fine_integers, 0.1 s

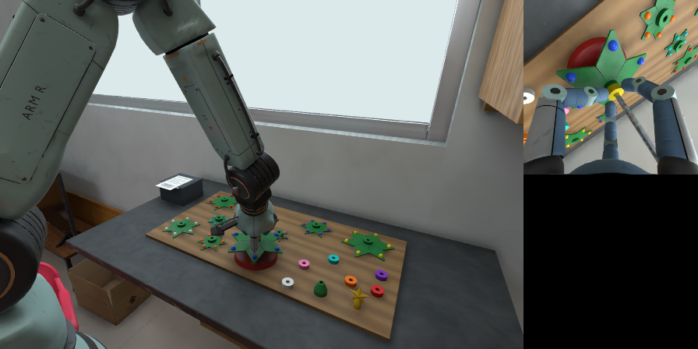R 426 -50 82, 41 32 -86, 67 53 52, 27, tips 0 -12 132, 22 13 146, -24 13 147. Base. Camera -35 -435 482, 73 58 -36, 62 -78 0
42630,-5008,8245,12337,25339,7087,2699,0,-1189,13240,2161,1308,14604,-2384,1340,14672,0,0,0

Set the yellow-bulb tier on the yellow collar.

42630,-5011,8249,12337,25339,7086,2932,0,-1197,13240,2472,1405,14633,-2517,1388,14701,-23,13,-1
